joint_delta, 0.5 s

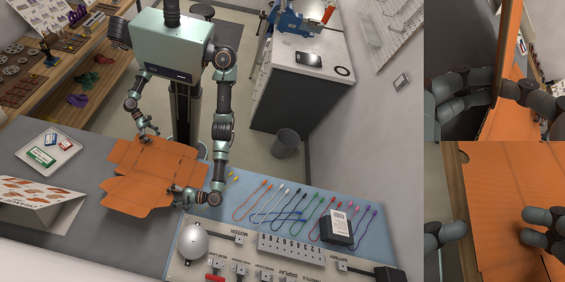R joints -44 -2 117 60 -57 -29, 261 -58 874, 42 73 -54, 89 -20 41, 48, tips 0 -33 129, 12 32 131, -12 32 131. L joints 29 13 41 88 -88 40, 557 142 923, 12 -96 -24, -47 -27 84, 0, tips 0 8 129, 12 -6 130, -12 -7 131. Torso joints 824. Base. Camera 863 343 1914, -56 -7 -83, -27 96 10

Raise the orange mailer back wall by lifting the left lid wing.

R540503486487486526499t500499501i500500500m500500500 L499501502501499501511t500510501i500491501m500490500 B500500500
